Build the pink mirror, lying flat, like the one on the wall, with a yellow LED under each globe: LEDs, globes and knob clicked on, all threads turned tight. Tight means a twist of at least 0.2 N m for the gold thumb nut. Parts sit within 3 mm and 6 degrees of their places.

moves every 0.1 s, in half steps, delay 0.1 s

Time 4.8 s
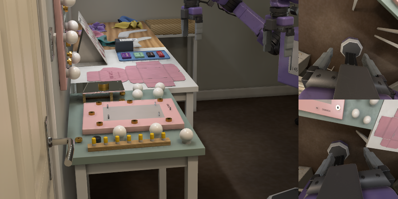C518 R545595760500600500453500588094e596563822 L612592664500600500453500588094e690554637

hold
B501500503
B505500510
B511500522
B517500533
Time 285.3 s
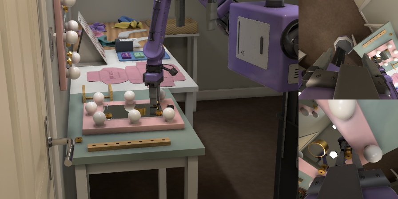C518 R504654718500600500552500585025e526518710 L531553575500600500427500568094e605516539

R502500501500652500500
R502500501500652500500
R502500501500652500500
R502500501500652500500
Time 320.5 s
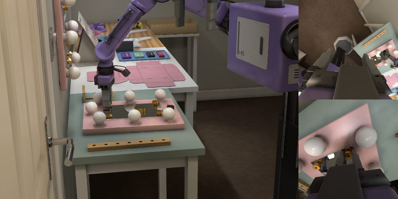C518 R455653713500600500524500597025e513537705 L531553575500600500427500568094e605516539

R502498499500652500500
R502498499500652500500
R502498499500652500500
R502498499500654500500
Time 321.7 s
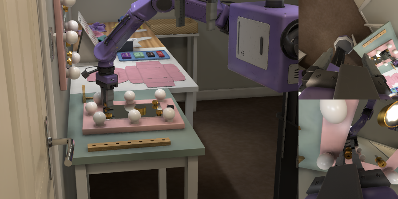C518 R456654713500600500555500417025e513543687 L531553575500600500427500568094e605516539

hold
hold
R500498500500454500510
R500498500500408500500e500490515
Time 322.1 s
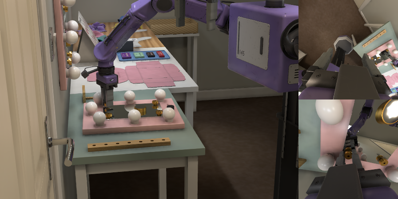C518 R456654713500600500552500415025e513543686 L531553575500600500427500568094e605516539

R500498500500368500500
R502500501500352500500
R500500500500348500500
R502500501500346500500
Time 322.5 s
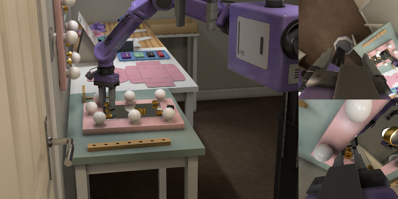C518 R456653713500600500594500466035e513540691 L531553575500600500427500568094e605516539

R500500500500346500500
R500500500500346500500
R500500500500346500500
R500498500501346498500
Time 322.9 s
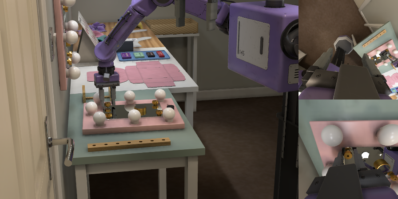C518 R456653713500600500588500547035e513538698 L531553575500600500427500568094e605516539

R500498500501346498500e501494542
R500500500500346500500
R500500500500346500500
R501500498500346500500
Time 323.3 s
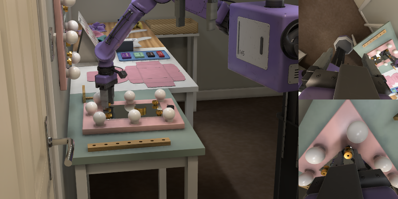C518 R456653713500600500524500597035e513537706 L531553575500600500427500568094e605517539

R500500500500346500500
R500500500500348500500
R500498500500348500500
R500498500500346500500
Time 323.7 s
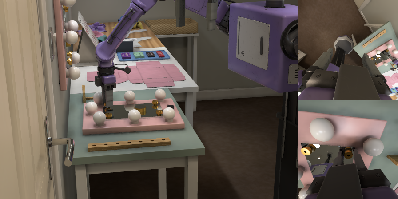C518 R456653713500600500453500588035e513537712 L531553575500600500427500568094e605517539

R500500500500346500500
R500500500500346500500
R498500499500346500500
R500500500500346500500
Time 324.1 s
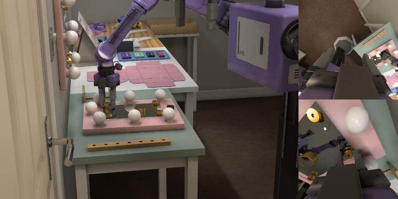C518 R456653713500600500403500524035e514539721 L531553575500600500427500568094e605517539

R500500500500348500500
R500500500500348500500
R500500500500348500500
R500498500500362500500
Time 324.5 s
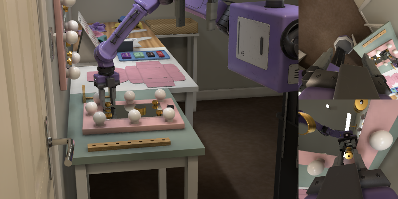C518 R456653713500600500417500445035e516542730 L531553575500600500427500568094e605517539

R500500500500438500500
R500500500500528500465
R500500500500602500500
R498498499500638500500
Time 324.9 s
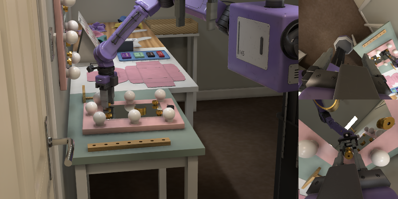C518 R456654713500600500445500417025e516544733 L531553575500600500427500568094e605517539

R499498502500650500500
R499498502502654501500
R501498502502654501500
R501498502502654501500
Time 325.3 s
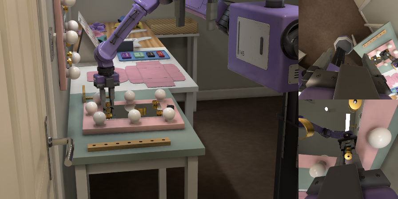C518 R456654712500600499402500482025e515540724 L531553575500600500427500568094e605517539

R501498502502654501500
R501498502502654501500
R501498502502654501500
R503498503500654500500
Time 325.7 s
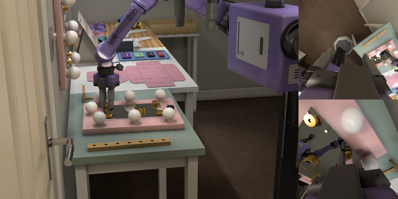C518 R456654712500600499421500561025e513538715 L531553575500600500427500568094e605517539

R503498503501654498500
R504498501501654498500
R504498501501654498500
R504498501501654498500
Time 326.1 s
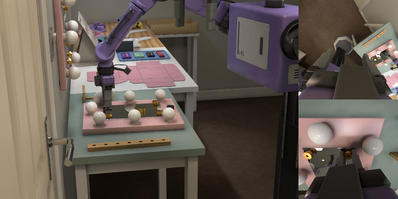C518 R455654713500600499482500598025e513537709 L531553575500600500427500568094e605516539

R504498501501654498500
R504498501500654500500
R504498499500654500500
R504498499500654500500
